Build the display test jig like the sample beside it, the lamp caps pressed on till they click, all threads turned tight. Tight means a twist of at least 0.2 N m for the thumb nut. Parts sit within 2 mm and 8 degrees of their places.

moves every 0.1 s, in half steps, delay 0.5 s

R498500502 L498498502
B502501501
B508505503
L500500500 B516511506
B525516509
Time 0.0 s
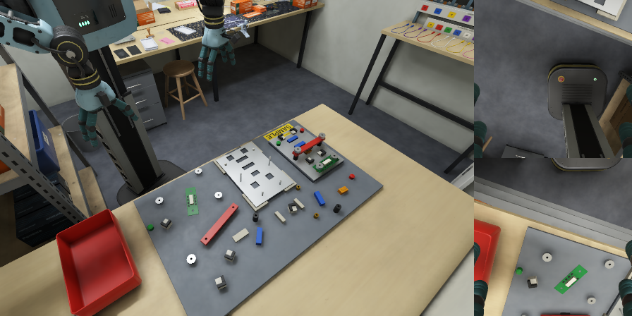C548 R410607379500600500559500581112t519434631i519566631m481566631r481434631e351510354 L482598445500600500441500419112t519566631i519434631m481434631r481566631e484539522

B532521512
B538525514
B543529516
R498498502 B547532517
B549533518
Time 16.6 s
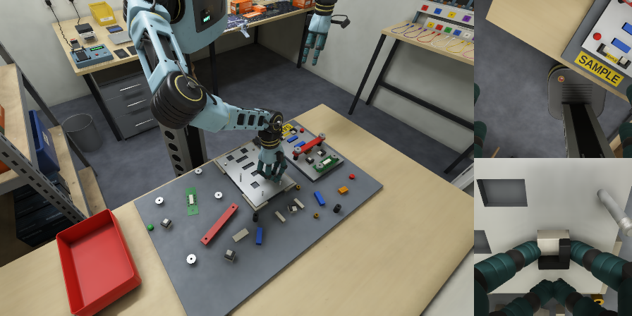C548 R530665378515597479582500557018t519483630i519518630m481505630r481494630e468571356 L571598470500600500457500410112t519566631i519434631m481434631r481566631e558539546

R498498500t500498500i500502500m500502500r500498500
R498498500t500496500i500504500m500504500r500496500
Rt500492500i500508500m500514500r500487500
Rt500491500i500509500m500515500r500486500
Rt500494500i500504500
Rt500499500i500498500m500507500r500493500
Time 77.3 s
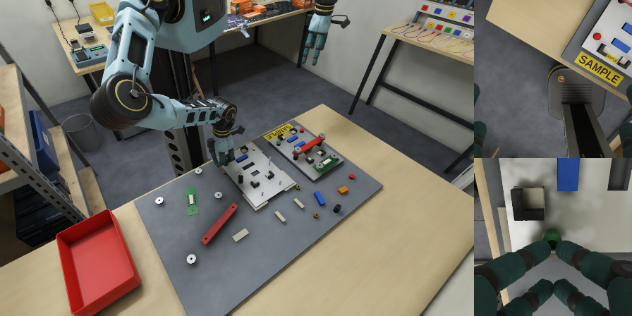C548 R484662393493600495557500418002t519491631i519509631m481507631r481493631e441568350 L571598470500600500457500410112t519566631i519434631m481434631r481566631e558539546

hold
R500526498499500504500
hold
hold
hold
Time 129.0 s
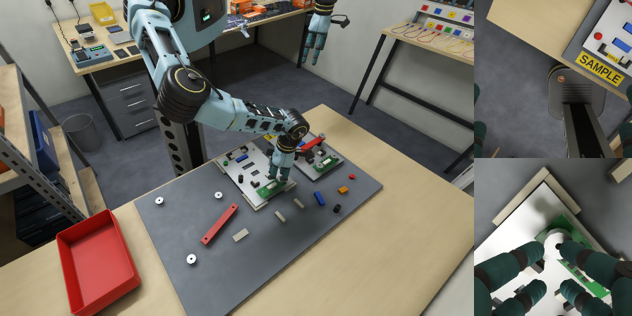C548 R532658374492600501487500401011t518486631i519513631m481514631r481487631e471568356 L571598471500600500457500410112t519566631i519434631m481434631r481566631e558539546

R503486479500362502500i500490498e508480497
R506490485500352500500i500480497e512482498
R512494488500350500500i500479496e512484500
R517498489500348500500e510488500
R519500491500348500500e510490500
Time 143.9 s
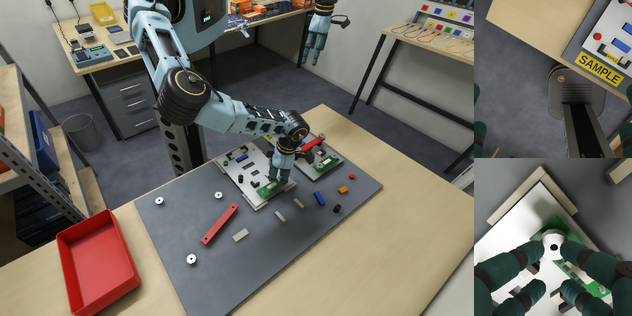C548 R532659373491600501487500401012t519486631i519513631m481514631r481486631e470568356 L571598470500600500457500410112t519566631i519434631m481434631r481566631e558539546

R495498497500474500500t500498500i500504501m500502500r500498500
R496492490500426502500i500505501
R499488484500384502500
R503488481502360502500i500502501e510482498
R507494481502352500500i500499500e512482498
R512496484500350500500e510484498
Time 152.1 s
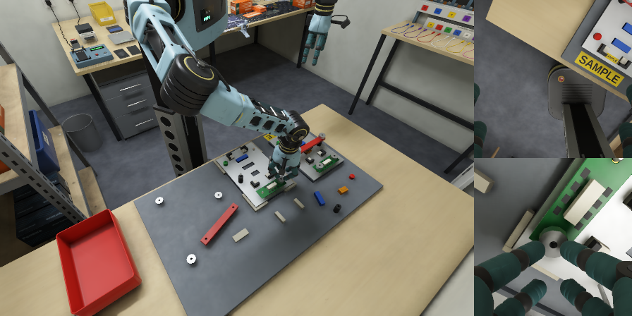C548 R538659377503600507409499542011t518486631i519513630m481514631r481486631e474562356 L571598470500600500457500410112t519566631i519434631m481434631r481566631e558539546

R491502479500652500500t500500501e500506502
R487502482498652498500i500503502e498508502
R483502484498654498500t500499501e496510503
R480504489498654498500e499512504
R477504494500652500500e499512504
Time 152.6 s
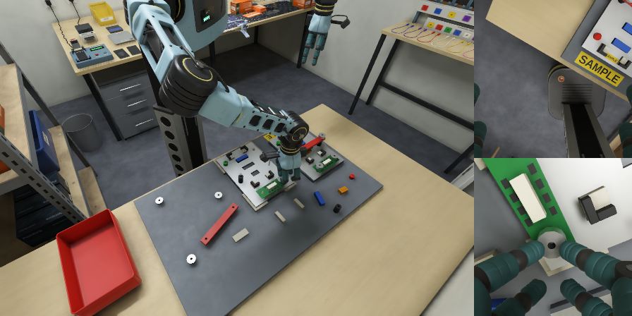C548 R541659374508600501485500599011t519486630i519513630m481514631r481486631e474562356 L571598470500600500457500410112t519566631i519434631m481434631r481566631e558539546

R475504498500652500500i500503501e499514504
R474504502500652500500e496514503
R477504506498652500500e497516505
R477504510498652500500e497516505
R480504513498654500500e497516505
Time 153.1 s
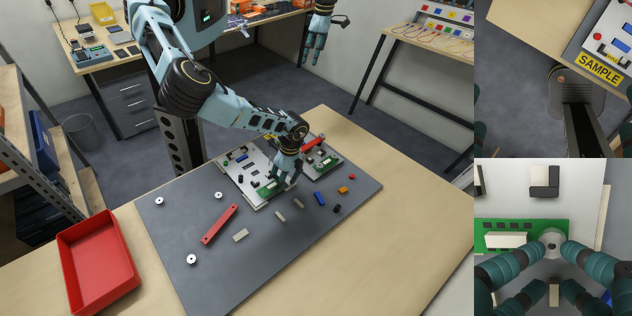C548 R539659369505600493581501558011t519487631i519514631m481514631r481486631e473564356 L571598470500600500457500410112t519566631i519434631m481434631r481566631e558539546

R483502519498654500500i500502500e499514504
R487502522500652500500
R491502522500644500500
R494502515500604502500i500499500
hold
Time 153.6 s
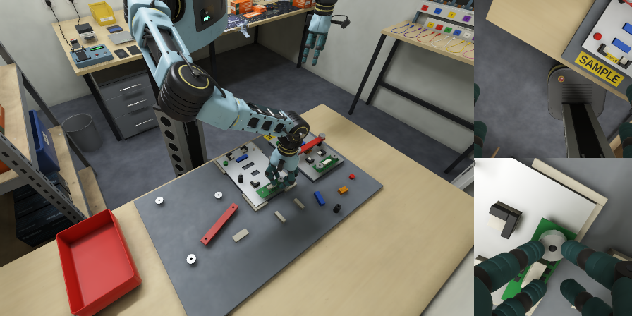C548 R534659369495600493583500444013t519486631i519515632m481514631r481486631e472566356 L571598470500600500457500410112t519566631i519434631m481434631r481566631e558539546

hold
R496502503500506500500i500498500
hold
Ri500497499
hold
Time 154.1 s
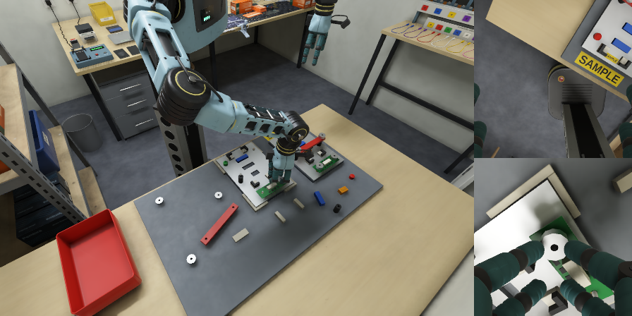C548 R532659373491600500495500400015t519486631i519517632m481514631r481486631e470569357 L571598470500600500457500410112t519566631i519434631m481434631r481566631e558539546

R498498498500474500500t500491500i500506499m500509500r500491500
R497490492500430500500t500489500i500508499
R500486486500390502500t500489500i500509499e510482496
R503488481500366502500t500497500i500505500e510480496
R507492483500358500500t500501500i500501500e512482498
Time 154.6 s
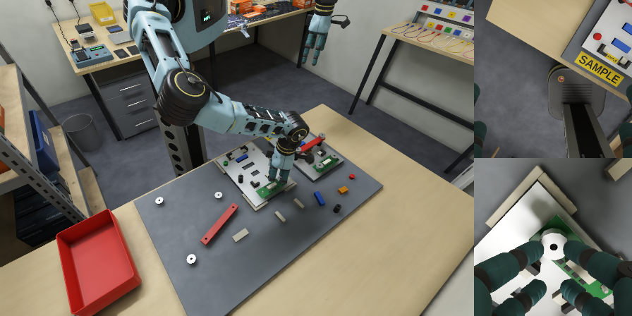C548 R532659373491600501485500401014t519485631i519516632m481514631r481486631e470569357 L571598470500600500457500410112t519566631i519434631m481434631r481566631e558539546

R512498484500356500500t500503500e510486500
R514498488500356500500e510488500
R517498491500356500500e510490500
R517498495500356500500e506490499
R518500499500356500500e508492501
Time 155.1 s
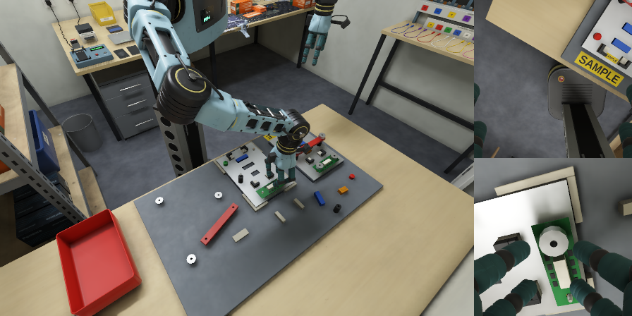C548 R532658371492600496545500411033t519475631i519524631m481522631r481478631e471567356 L571598470500600500457500410112t519566631i519434631m481434631r481566631e558539546

R519498503500356500500e508492501
R517500507500356502500e506492501
R516498512500356500500e508492501
R512498514500356500500e508492501
R509498519500356500500
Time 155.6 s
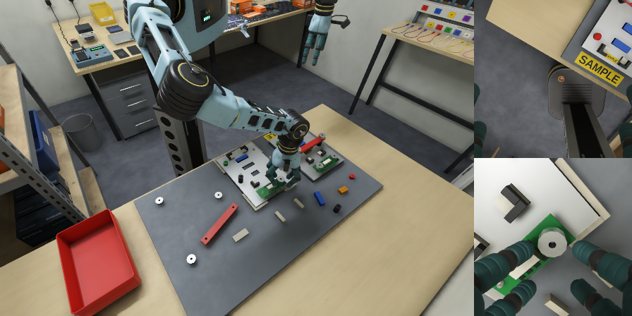C548 R536657369500600491600500495029t519477631i519523631m481523631r481478631e472564356 L571598470500600500457500410112t519566631i519434631m481434631r481566631e558539546

R505500519500356500500
R501498522500356500500
R497498521500356500500
R493498521502356500500e506494501
R491498520502354500500e509494503
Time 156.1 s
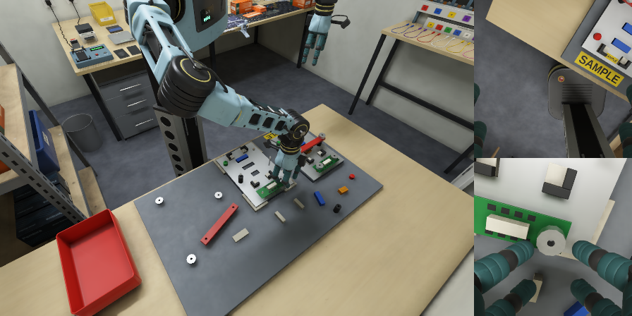C548 R540657370507600495554500584029t519477631i519523631m481523631r481478631e473562355 L571598470500600500457500410112t519566631i519434631m481434631r481566631e558539546

R486498516500354500500e509494503
R482500515500356500500e507498503
R483502511500380500500e507500503
R489508506500424500500
R494514503
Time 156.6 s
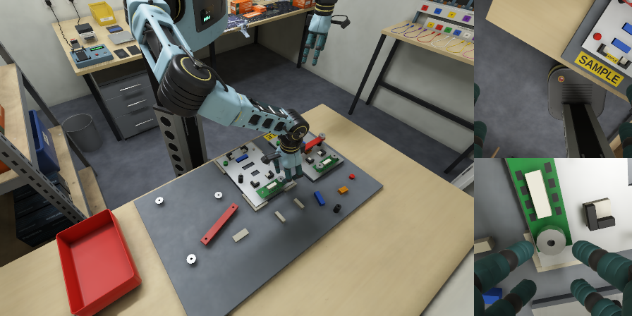C548 R540657375507600504455500589029t519477631i519523631m481523631r481478631e473562355 L571598470500600500457500410112t519566631i519434631m481434631r481566631e558539546

R496520503
R496520503t500505500i500496501m500495500r500505500
R498514500
Rt500505500i500496500m500495500r500505500
R498502500t500500499i500495500m500494500r500505500
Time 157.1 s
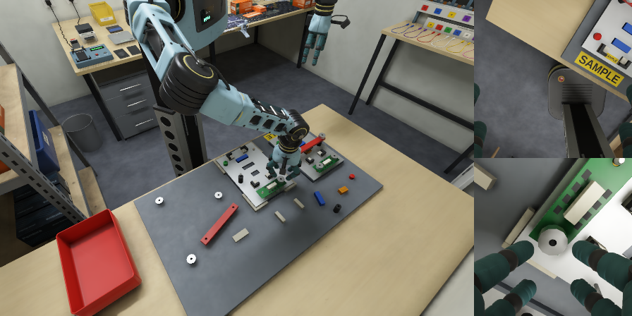C548 R537658377502600508404500526029t519477631i519523631m481523631r481478631e474561356 L571598470500600500457500410112t519566631i519434631m481434631r481566631e558539546

Rt500499500i500499500m500495500r500505500
Rm500495500r500505500
Rm500494500r500505500
Rm500495500r500505500
Rm500495500r500505500
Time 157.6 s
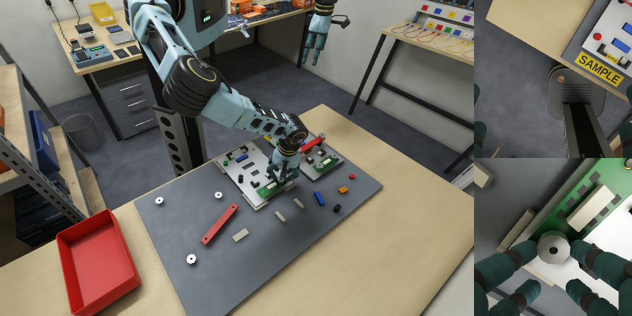C548 R537661377502600508403500524023t519481631i519520631m481518631r481482631e475563357 L571598470500600500457500410112t519566631i519434631m481434631r481566631e558539546

Rm500494500r500505500
Rm500494500r500505500
Rr500505500
Rt500512496i500482493m500485492r500515492
Rt500521491i500469485m500474482r500526483
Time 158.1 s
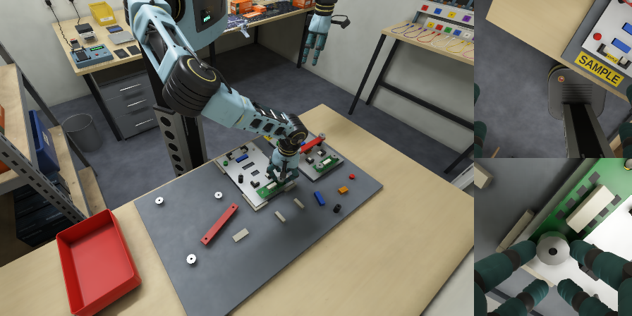C548 R537662377502600508403500524024t519480631i519520632m481511631r481489631e475563357 L571598470500600500457500410112t519566631i519434631m481434631r481566631e558539546

R498498500500504500500t500518492i500472487m500477484r500523485
R500498500500512500500t500518493i500472487m500476485r500523485
R502498498500532500500t500520491i500468483m500473481r500527482
R505498495500558500500t500522490i500465480m500469478r500530479
R507498493500580498500t500525487i500462476m500466474r500533474
R507498491500592498500t500528486i500459473m500464470r500536471e500500500
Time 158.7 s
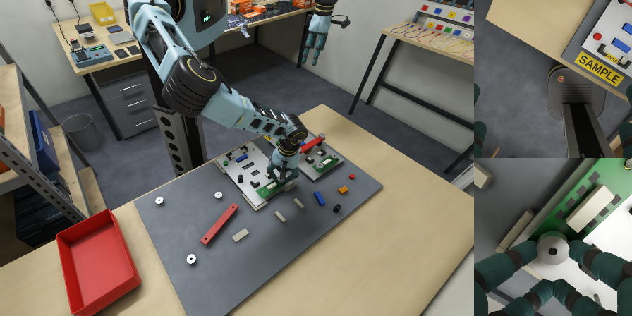C548 R537662377502600508403500524020t519482631i519518631m481505631r481495630e475563357 L571598470500600500457500410112t519566631i519434631m481434631r481566631e558539546

R506498489500596500500t500528485i500458472m500463469r500536470e504498501
R504498489500598500500
R502498489498582500500t501528485
R499498494498552500500
hold
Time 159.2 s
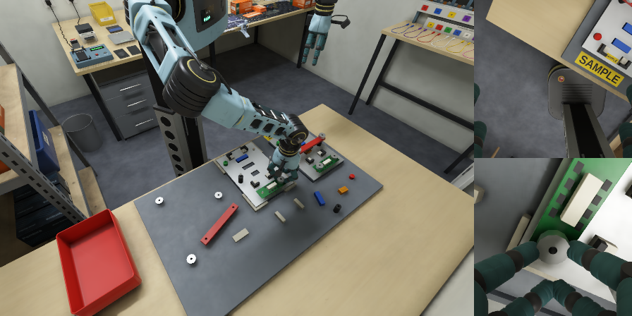C548 R539662377504600508413499550018t518483630i519517631m481505630r481495630e475563357 L571598470500600500457500410112t519566631i519434631m481434631r481566631e558539546

hold
hold
hold
R494496501t500522490i500467481m500470479r500529479
R494494501t500508497i500488495m500489494r500511494
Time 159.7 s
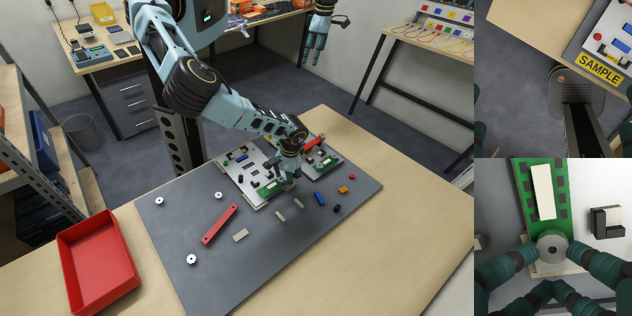C548 R541662375508600504457500590017t518483630i519516631m481505630r481495630e475563357 L571598470500600500457500410112t519566631i519434631m481434631r481566631e558539546

Rt500499500i500501500m500501500r500499500
Rt500497500i500503500m500503500r500497500
R494496501t500496500i500504500m500505500r500495500
Rt500492500i500508500m500515500r500485500
Rt500491500m500515500r500485500
Rt500495500i500502500
Rt500502500m500507500r500493500
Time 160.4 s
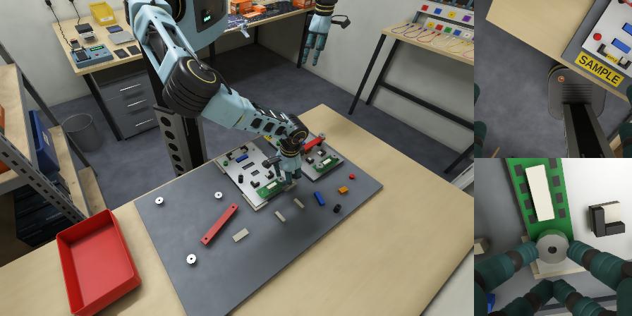C548 R541662375508600503460500592020t518482630i519518631m481506630r481494630e475563357 L571598470500600500457500410112t519566631i519434631m481434631r481566631e558539546

R496498503500484500500i500497500m500502501r500498501
R493498507500454500500
R492498511500426500500i500496499m500497500r500503500
R490500512500412500500t500506499i500488497m500488497r500512497
R491500509502422500500t500504501i500495500m500494500r500505500
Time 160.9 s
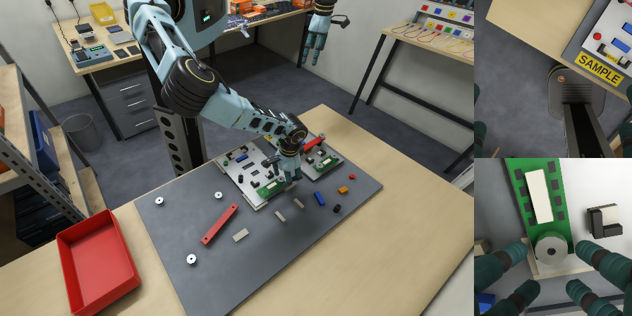C548 R540661375507600503460500592038t518472631i519526631m481520631r481480631e475563357 L571598470500600500457500410112t519566631i519434631m481434631r481566631e558539546

R493500507502452500500m500495500r500504500
R496500503i500503501m500497501r500502501
Rt500498500m500496501r500503501
R498500500500498500500m500495500r500504500
Rm500495500r500504500
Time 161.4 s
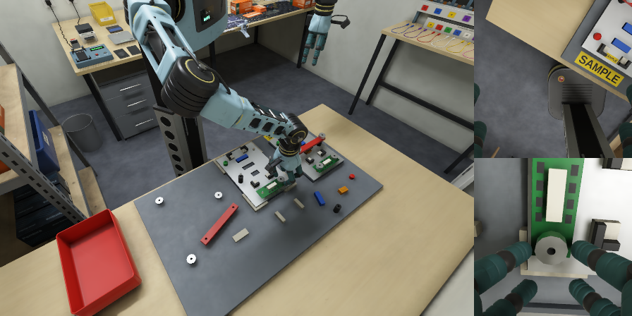C548 R539661376506600505432500573028t518477631i519520630m481520631r481480631e475563357 L571598470500600500457500410112t519566631i519434631m481434631r481566631e558539546

Rm500494500r500505500
Rm500495500r500505500
Rm500495500r500505500
Rm500496500r500505500
Rr500505500
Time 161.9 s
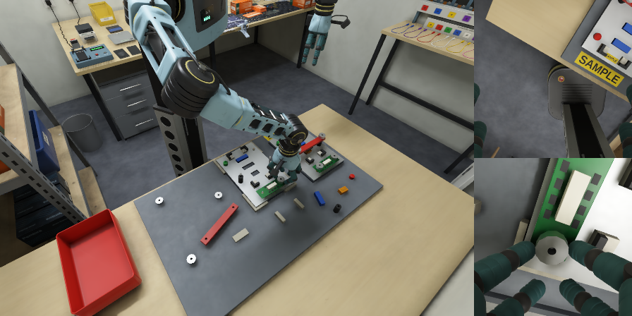C548 R539662377504600507418499557026t518478631i519520631m481513631r481486631e474564357 L571598470500600500457500410112t519566631i519434631m481434631r481566631e558539546

Rt500512496i500483494m500483491r500516492
Rt500505500i500495500m500498499r500504499
Rt500504500i500501500
R498498500500504500500t500508498i500486495m500484492r500516492
R498500500500512500500t500519491i500469484m500468479r500531479
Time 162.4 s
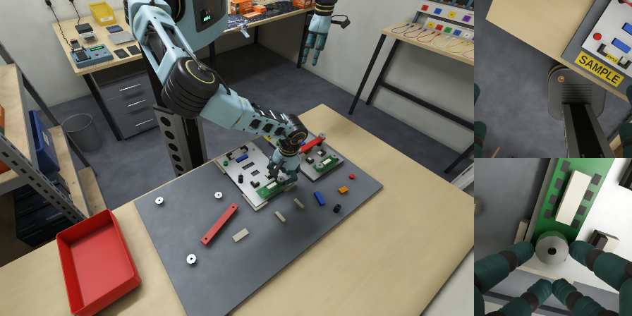C548 R539662377504600507418499557027t518477631i519520631m481506632r481492631e475564357 L571598470500600500457500410112t519566631i519434631m481434631r481566631e558539546

R500500500500522500500t500527485i500459472m500459465r500540466e504494501
R500500498500532498500i500460473
R502498498500532498500t500527486m500460466
hold
R498498500
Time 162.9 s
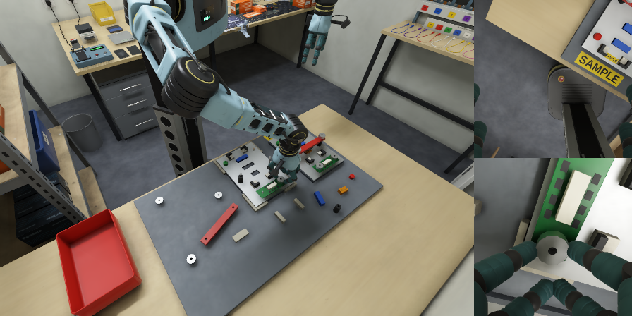C548 R539662377504600507418499558020t518481631i519517631m481505631r481494631e475563357 L571598470500600500457500410112t519566631i519434631m481434631r481566631e558539546

hold
hold
hold
hold
R500498498498522500500
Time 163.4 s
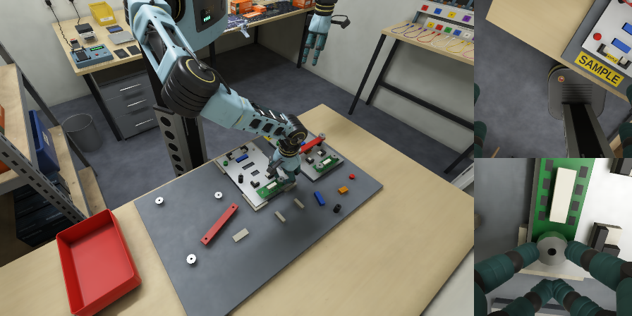C548 R539662376506600506430500571017t518483630i519516630m481504631r481495631e475563357 L571598470500600500457500410112t519566631i519434631m481434631r481566631e558539546

R501498496498546500500
R503498493500562500500
R501498494500564500500
R499498496500546500500
hold
R498498500
hold
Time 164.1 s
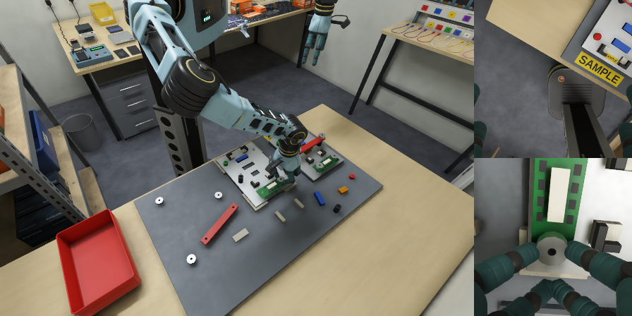C548 R540662376507600505438500579017t518483630i519516630m481504631r481495631e475563357 L571598470500600500457500410112t519566631i519434631m481434631r481566631e558539546

hold
R498498498500522500500
R499498496500544500500
R499498492500562500500e504498501
R497498492498564500500
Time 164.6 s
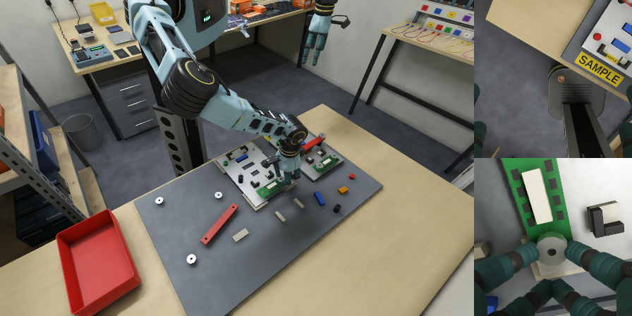C548 R540662374508600503464500593017t518483630i519516630m481504631r481495631e474564357 L571598470500600500457500410112t519566631i519434631m481434631r481566631e558539546

R497498494498546500500
hold
R496498501500510500500
hold
hold
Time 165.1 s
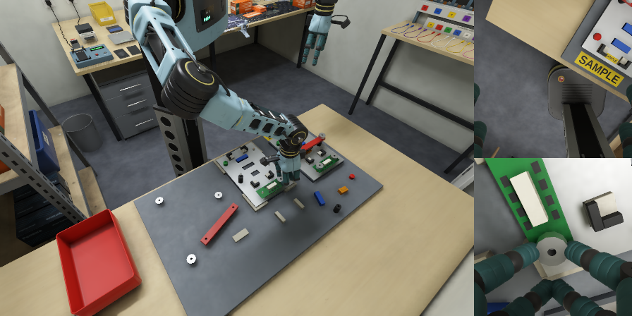C548 R541662374508600502483499598017t518483630i519516630m481504631r481495631e474564357 L571598470500600500457500410112t519566631i519434631m481434631r481566631e558539546

hold
R496498501500518500500
R495498497500536500500
R495498495498548500500i499460473
R495498495498550500500
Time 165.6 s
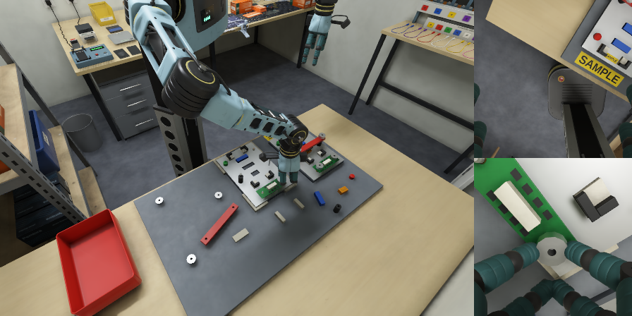C548 R541662373508600500503500600017t518483630i519516630m481504631r481495631e474564357 L571598470500600500457500410112t519566631i519434631m481434631r481566631e558539546

R495498497498538500500
hold
Rt501526487i499460473
Ri499460473
Ri499460473
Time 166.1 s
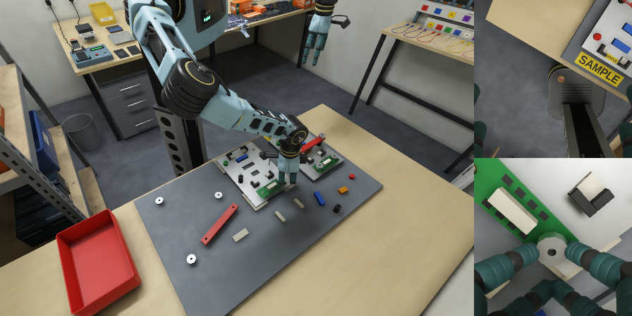C548 R541662372508600499519500598017t518483630i519516630m481504631r481495631e474564357 L571598470500600500457500410112t519566631i519434631m481434631r481566631e558539546

Ri499460473
R496496503t500514494i499477489m500477486r500523486
Rt499500500i500501500m500499500r500499500
Rt500498500i500502500m500502500r500498500
R496496503t500496500i500504500m500504500r500496500
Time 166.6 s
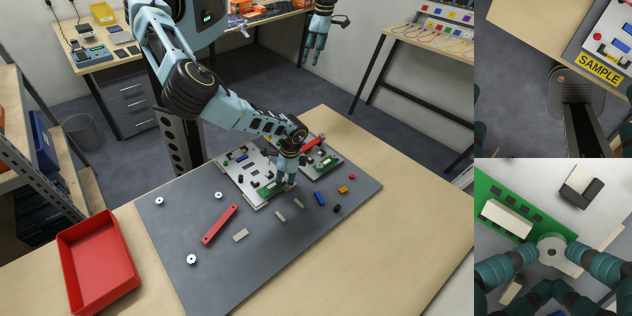C548 R540662371507600497535501594017t518483630i519516630m481504631r481495631e474564357 L571598470500600500457500410112t519566631i519434631m481434631r481566631e558539546

Rt501492500i500508500m500513499r500488499
Rt501490500i500509500m500517499r500485499
Rt501495501i500505501r500487500
Rt500502501i500500501m500509500r500492500
R498498500
Rt500504500i500498500
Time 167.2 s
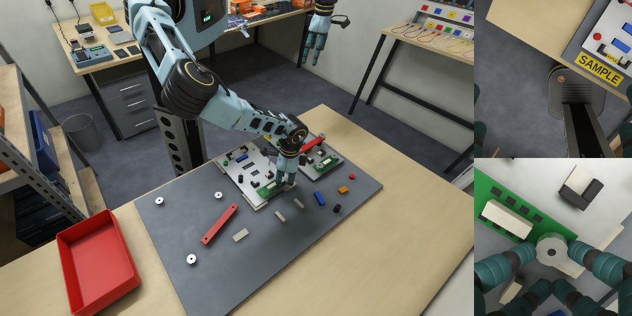C548 R540662371507600497535501594023t518480630i519519630m481507632r481492631e474564357 L571598470500600500457500410112t519566631i519434631m481434631r481566631e558539546

R499498504500478500500t500501500i500497500m500498500r500502500
R500498510502438500500t500505499i500491498m500491498r500509498
R501498516502402500500t500502499i500496499m500496499r500503499e506494501
R499498518502380500500t500501500i500501500m500502500r500499500e506490501
R497498519500374500500e509494503
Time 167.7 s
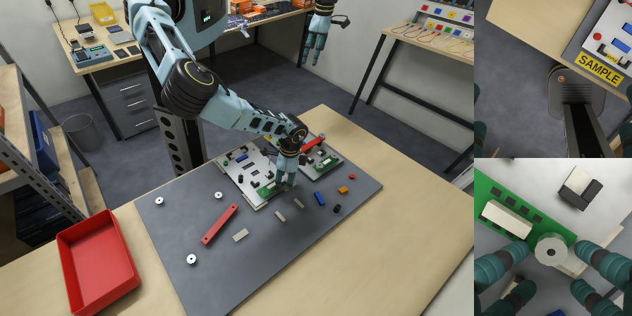C548 R540661371507600497535501594034t519475631i519524631m481523631r481477631e474564357 L571598470500600500457500410112t519566631i519434631m481434631r481566631e558539546

R493500519500372500500m500504501e507496503
R492500515500392500500t500504501i500496501m500496501r500503501
R493500509500432498500t500504500i500495500m500496500
R495500505t500505500m500495500r500504500
R496500503500490500500t500500499i500499500m500495500r500505500
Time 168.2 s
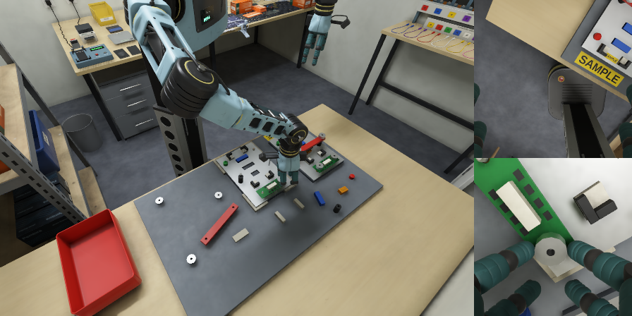C548 R540661373508600501490500599025t519478630i519519630m481518630r481481630e474563357 L571598470500600500457500410112t519566631i519434631m481434631r481566631e558539546

Rm500495500r500505500
Rm500495500r500505500
Rm500495500r500505500
Rt500499501m500495500r500505500
Rm500495500r500505500
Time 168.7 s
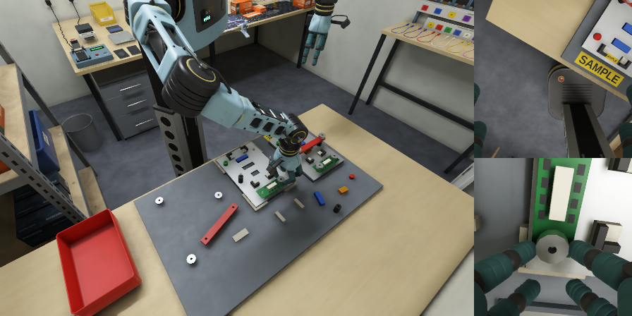C548 R540661376506600506431500572023t519480631i519519631m481518631r481482631e475563357 L571598470500600500457500410112t519566631i519434631m481434631r481566631e558539546

Rt500499500m500495500r500505500
Rm500495500r500505500
Rt500501500i500498500m500497500r500503500
Rt500513496i500482493m500485492r500515492
Rt500523490i500466482m500471479r500529479
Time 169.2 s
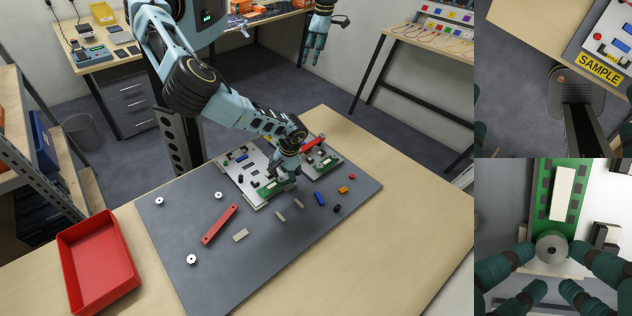C548 R539662376506600506430500572024t519479631i519519632m481512631r481488631e475563357 L571598470500600500457500410112t519566631i519434631m481434631r481566631e558539546

R498500500500504500500t500529484i500458471m500463468r500538468
R498498498500512500500t500528486m500464470r500536470
R497498496500522500500i500459472m500464470r500536470
R497498494500532500500
R497498494500532500500
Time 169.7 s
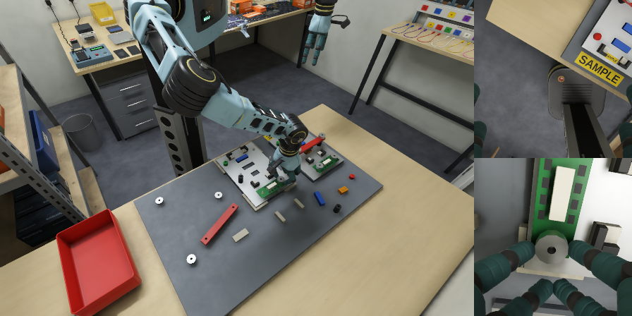C548 R539662376506600506430500572022t519480631i519518631m481506631r481493631e475563357 L571598470500600500457500410112t519566631i519434631m481434631r481566631e558539546

hold
hold
hold
hold
R494496499498502500500t500520491i500468481m500471479r500529479
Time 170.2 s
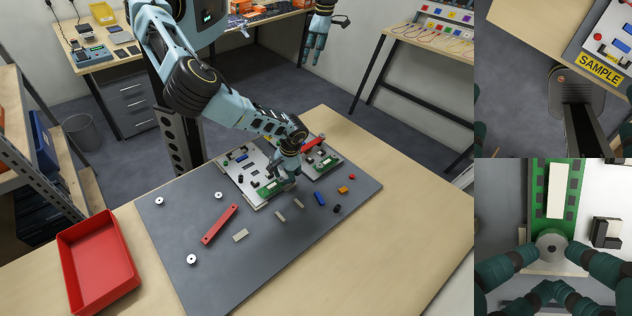C548 R540662376506600506438499578017t518483629i519516630m481504630r481495630e475563357 L571598470500600500457500410112t519566631i519434631m481434631r481566631e558539546

Rt500507498i500488496m500489495r500511495
Rt500499500i500501500m500501500r500499500
Rt500497500i500503500m500503500r500497500
R496496499t500496500i500505500m500505500r500495500
Rt501492500i500507499m500515500r500485500
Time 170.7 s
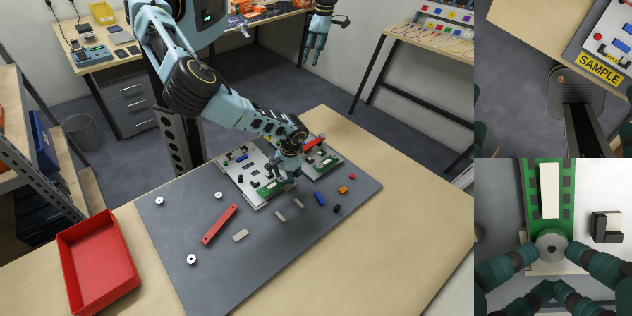C548 R540662376507600505445499584017t518483629i519516630m481504630r481495630e475563357 L571598470500600500457500410112t519566631i519434631m481434631r481566631e558539546

Rt501491501i500507500m500515501
Rt501496501i500503500r500488501
Rt500503500m500507500
R496500503500482500500t500504500i500498500m500502500
R493500507500452500500t500505500m500501500r500499500
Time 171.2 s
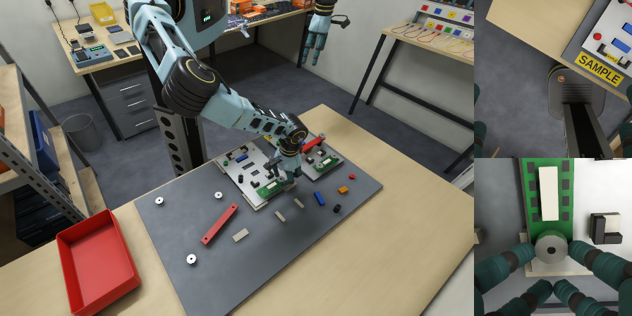C548 R540661375507600504446500584026t518478630i519520631m481509630r481491630e475563357 L571598470500600500457500410112t519566631i519434631m481434631r481566631e558539546

R489498510502424500500t500503499i500493498m500493498r500507498
R487498510502410500500t500502500i500499500m500500501r500499500e504496501
R487498508500420500500t500506498i500489497m500489496r500512496e506494501
R491500506500450500500t500503501i500498501m500497501r500503501
R494500503500476500500t500503501i500497501m500496501
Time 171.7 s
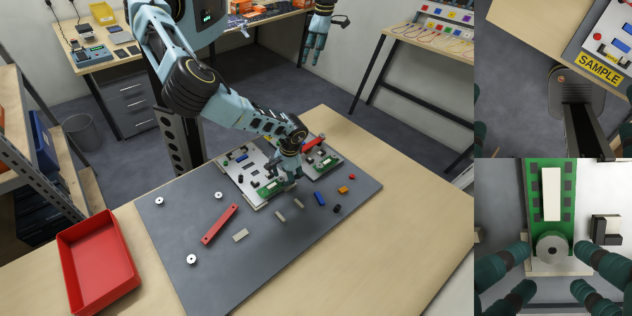C548 R540661375506600505442500581032t519475631i519524631m481522631r481478631e475563357 L571598470500600500457500410112t519566631i519434631m481434631r481566631e558539546

R498500500t500497501i500504501r500501501
Rm500497501r500503501
Rm500495500r500505500
Rm500494500
Rm500494500r500505500
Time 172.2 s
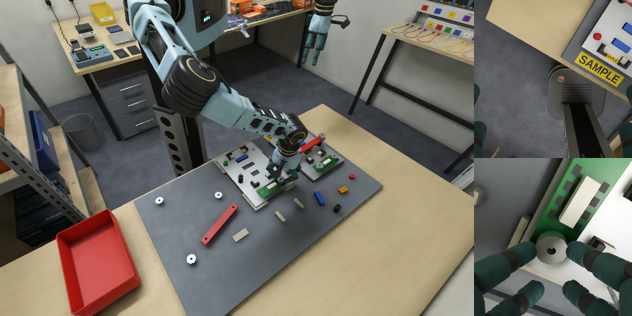C548 R538661377503600508410500544022t519480630i519518630m481516629r481485629e475563357 L571598470500600500457500410112t519566631i519434631m481434631r481566631e558539546

Rm500494500r500505500
Rm500494500r500505500
Rr500505500
Rt500506499i500491498m500491496r500508497
Rt500518494i500474490m500476485r500524486
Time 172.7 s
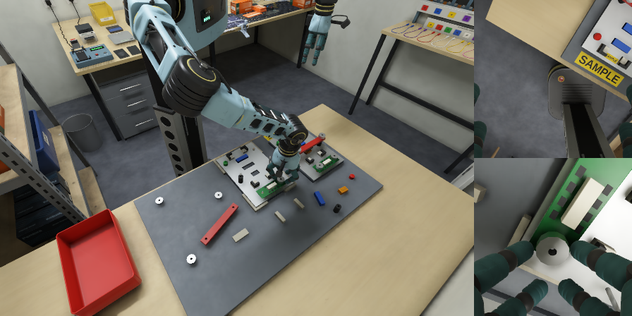C548 R538662377503600508409499541028t519477631i519522631m481511631r481488631e475563357 L571598470500600500457500410112t519566631i519434631m481434631r481566631e558539546

Rt500504500i500496500m500498499r500503499
R498498502500504500500t500502500i500496499m500493497r500507497
R500498500500512500500t500513495i500479491m500477487r500523487
R502500500500522498500t500524488i500464479m500464472r500536473
R502500500500532498500t500527485i500461474m500461467r500539467
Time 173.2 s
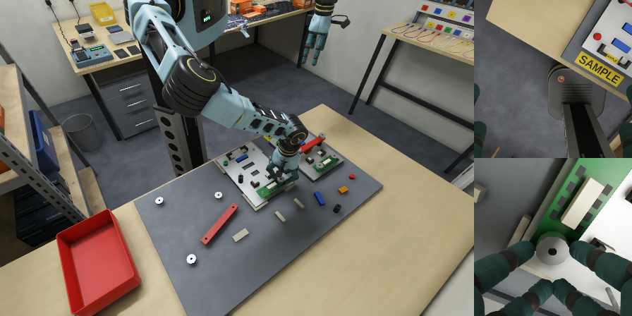C548 R538662377503600508409499541023t519480631i519519630m481506631r481493631e475563357 L571598470500600500457500410112t519566631i519434631m481434631r481566631e558539546

R502498500500532500500t500527486i500461474m500461467r500539467
R500498500
R498498500500510500500t500526487
hold
hold
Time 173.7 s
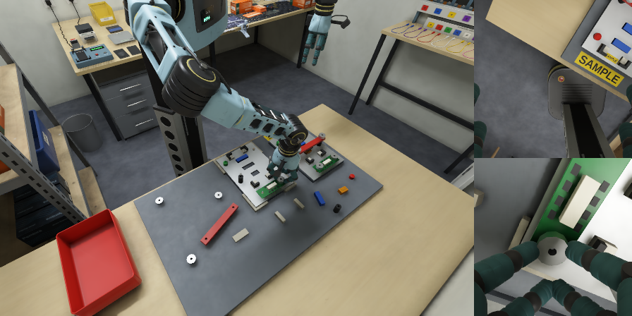C548 R538662377504600508412500548018t519483630i519517630m481504631r481495631e475563357 L571598470500600500457500410112t519566631i519434631m481434631r481566631e558539546

hold
hold
R500498500500522500500
R504498497498544500500
R503498495498562500500
R503498495500564500500e502498502
